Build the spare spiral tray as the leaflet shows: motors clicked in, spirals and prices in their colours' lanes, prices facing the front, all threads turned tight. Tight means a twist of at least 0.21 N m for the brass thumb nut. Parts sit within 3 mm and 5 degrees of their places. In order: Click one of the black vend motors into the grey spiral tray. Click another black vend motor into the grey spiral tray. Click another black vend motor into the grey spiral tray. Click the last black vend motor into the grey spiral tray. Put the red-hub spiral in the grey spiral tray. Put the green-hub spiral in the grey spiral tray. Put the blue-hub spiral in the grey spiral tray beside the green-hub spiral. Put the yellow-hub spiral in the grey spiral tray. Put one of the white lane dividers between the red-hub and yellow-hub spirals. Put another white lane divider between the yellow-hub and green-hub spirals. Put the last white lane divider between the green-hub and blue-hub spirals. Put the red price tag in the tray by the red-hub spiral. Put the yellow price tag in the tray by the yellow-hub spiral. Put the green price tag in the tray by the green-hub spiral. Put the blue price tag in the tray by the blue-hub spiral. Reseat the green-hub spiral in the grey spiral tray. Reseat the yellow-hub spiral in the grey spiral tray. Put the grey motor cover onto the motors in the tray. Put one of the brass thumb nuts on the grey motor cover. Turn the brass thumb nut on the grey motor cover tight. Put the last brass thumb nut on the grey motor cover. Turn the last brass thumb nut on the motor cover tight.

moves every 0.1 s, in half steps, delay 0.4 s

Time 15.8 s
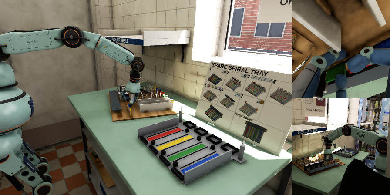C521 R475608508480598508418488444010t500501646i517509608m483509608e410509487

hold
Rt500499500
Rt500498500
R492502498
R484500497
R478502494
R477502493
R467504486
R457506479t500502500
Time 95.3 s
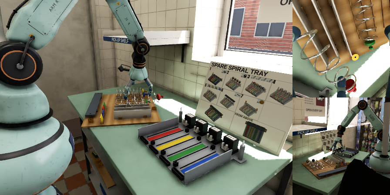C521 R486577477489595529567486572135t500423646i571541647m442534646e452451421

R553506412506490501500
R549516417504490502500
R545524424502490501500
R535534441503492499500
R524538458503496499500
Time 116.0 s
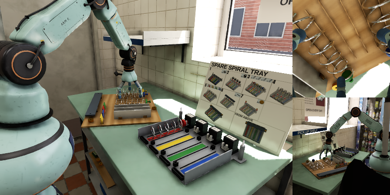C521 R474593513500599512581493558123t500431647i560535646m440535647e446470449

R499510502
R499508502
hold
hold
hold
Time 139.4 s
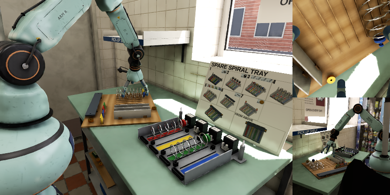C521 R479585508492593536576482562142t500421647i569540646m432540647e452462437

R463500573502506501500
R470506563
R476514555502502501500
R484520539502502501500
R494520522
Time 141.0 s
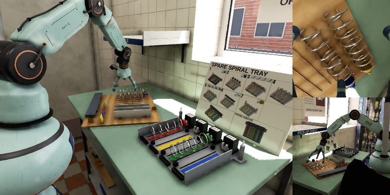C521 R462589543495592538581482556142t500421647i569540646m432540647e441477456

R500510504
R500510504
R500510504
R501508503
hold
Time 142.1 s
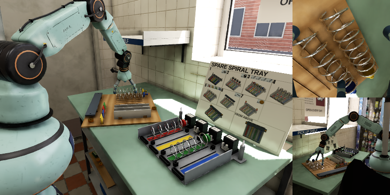C521 R462594545496592539581481555142t500421647i569540646m432540647e441481458

hold
Rt500502500m504498501
Rt500502500m504498500
Rt500503500
Rt500503500m503498500
Rt500503500m504498500
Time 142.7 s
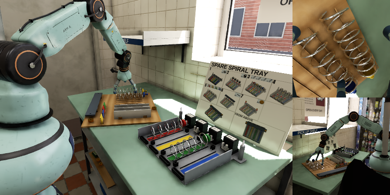C521 R462594545496592538581481555139t500423647i569540646m434538647e441481459

Rt500504500m504497500
Rt500504500m505497500
Rt500504500m505497500
Rt500505500m506496500
R500500500t500506500
Rt500508501
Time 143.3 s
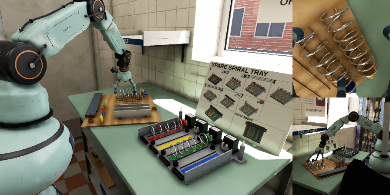C521 R462594545496592538581481555131t500427647i569540646m440535647e441481459

Rt500510502
Rt500513502
hold
hold
R500484500
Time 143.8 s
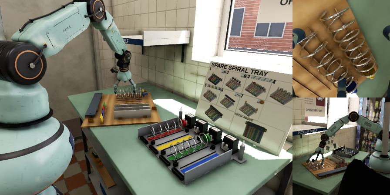C521 R462595545496592538581481555129t500430646i569540646m442536646e441481459

R498466499
R490448493
R484440483
R491442458500498500500
R505454434502496501500
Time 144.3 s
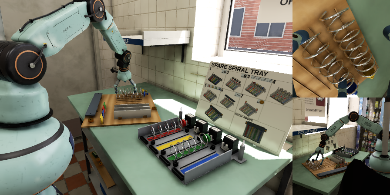C521 R462594545496592538581481555128t500435647i569540646m440538645e441480458

R523470420502494501500
R534484414500494500500
R542494412500494500500
R548496405502492501500
R551498403501492503500
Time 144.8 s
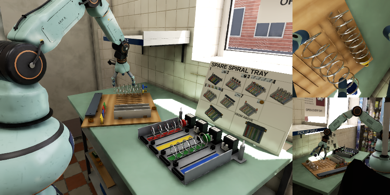C521 R461579537495592539581480556128t500435647i569540646m440539645e439467450

R552498401499492502500
R552498401500492500500
R550496400502492501500
R550498400502492501500
R552496401502492501500
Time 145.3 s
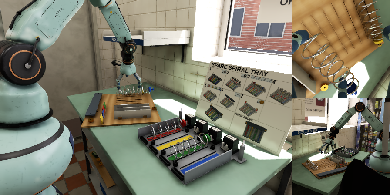C521 R472577512492591540577480560128t500435647i569540646m440539645e446457436

R553498399500492500500
R550498400500492500500
R550498400502492501500
R550496400503494499500
R553496399503494499500
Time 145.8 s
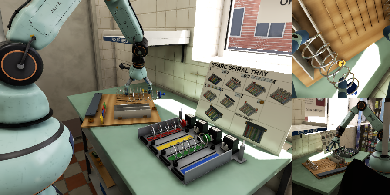C521 R486576485487590542573480565128t500435647i569540646m440539645e453452422

R552496401500492500500
R552498401500492500500
R550498400502492501500
R550498400502492501500
R550498400502492501500
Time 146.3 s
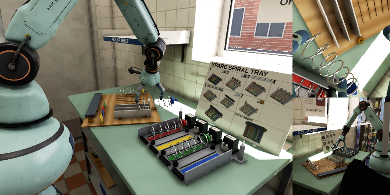C521 R500575458484589544568478570128t500435647i569540646m439539645e461452408

R552496401503494499500
R552498401503494499500
R549498402502492501500
R549498402502492501500
R552502401503494499500
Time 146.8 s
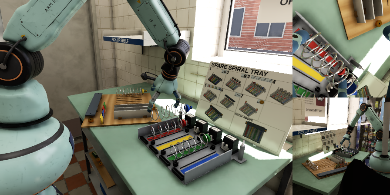C521 R513575434480587544564478574128t500435647i569540646m439539645e469455395

R551508403503494499500
R548520405502494501500
R543530414502494501500
R533542436
R523548458501496498500
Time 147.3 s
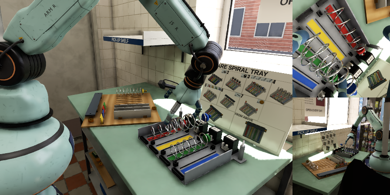C521 R527574407476586545559476577128t500435647i569540646m439539645e478463381

R510542478
R504532491
R501518498
hold
hold
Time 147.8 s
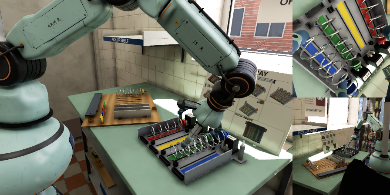C521 R539583385473584546555474580128t500435647i569540646m439539645e487478370

hold
R501502498504500502500
R502506496507500503500
R502508496506500505500
R502506496506500505500
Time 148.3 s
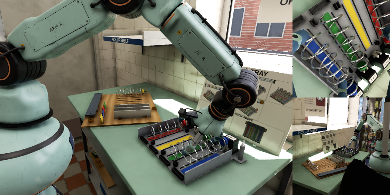C521 R539587384473585546554474580128t500435647i569540646m439539645e489481369

R501504498
hold
hold
hold
R501500498504500502500
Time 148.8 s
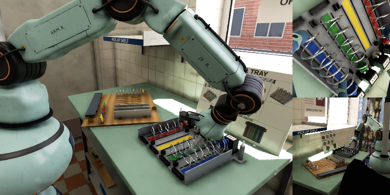C521 R540589383470582549555473579128t500435647i569540646m439539645e491485367

R501500498505500503500
R501504498
R500508500503500499500
R502510501
R503512499502500501500
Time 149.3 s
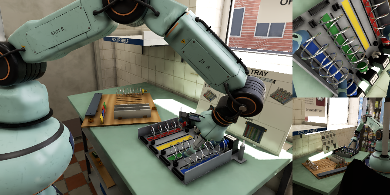C521 R540589383469580551556472578128t500435647i569540646m439539645e491487367

R502512501
R502510501
R502510501
R500510500
R500506500
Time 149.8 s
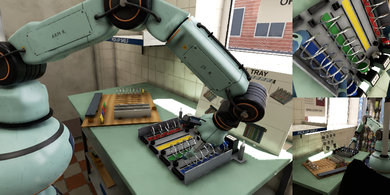C521 R540591383468579553556470577128t500435647i569540646m439539645e492490366

hold
hold
R500500500t500497500m499500501
Rt500496500m502499502
Rt500495500m504498503
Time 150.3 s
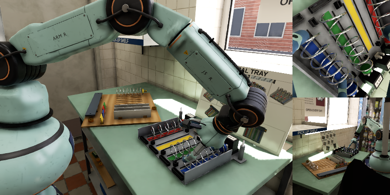C521 R540594383468579553556470577128t500435647i569540646m439539645e493492366

Rm504498503
Rm504498503
Rt500501501m500499502
Rt500503500m495501499
Rt500504500m489504497
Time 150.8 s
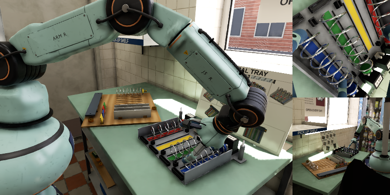C521 R540594383468579553556470577130t500432647i569540646m439539647e493492366

Rt500507499m487506495
Rt500505500m493504497
Rt500501500m500501499
Rt500497500m504499501
Rt500496500
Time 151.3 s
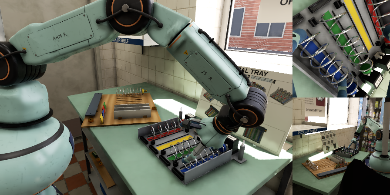C521 R540594383468579553556470577132t500432647i569540646m436540648e493492366

Rm501499501
Rt500497500m499498501
R498500499t500497500
hold
hold
Rm500499500
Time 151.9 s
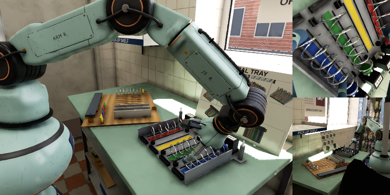C521 R540594383468579553556470577135t500433647i569540646m432543646e493492366

R500496496
R500490491
R502486487
R504482487
R506484487
R506486492
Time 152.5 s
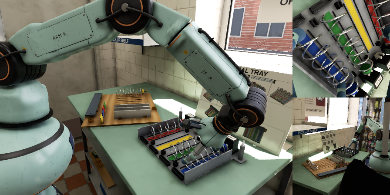C521 R540593382468579553556470577137t500430647i569540646m431540646e493491365

hold
R501498498
hold
R500500500
R500498500t500493499m501499500
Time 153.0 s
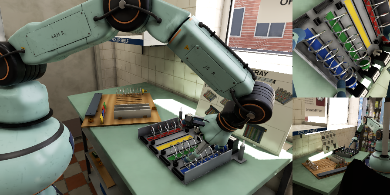C521 R541589379469579553556470577137t500430647i569540646m431540646e492490364

R499488502498500499500t500492499
R498478504495500497500
R498478508489500495500t500497500
R497484512484500492500
R496492513479500488500
R493500514476502486500
R494504517472502484500
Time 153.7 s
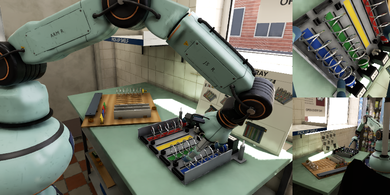C521 R541587379469580552556471578141t500423646i569540646m432539647e491487365

R493504519470500484500
R493504519472500484500
R494506517474502485500
R495512515479502488500
R496518513483500490500
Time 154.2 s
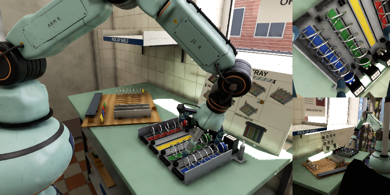C521 R540586383480591535554481582141t500421647i569540646m432539647e486474373

R497524510487500494500
R498524508
R500514504498500499500
hold
hold
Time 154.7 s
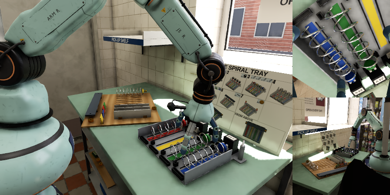C521 R539589386492599514552492585141t500421647i569540646m432539647e481467382

R500502500
R500506500
R500510500
R499510502498500499500
R499510502
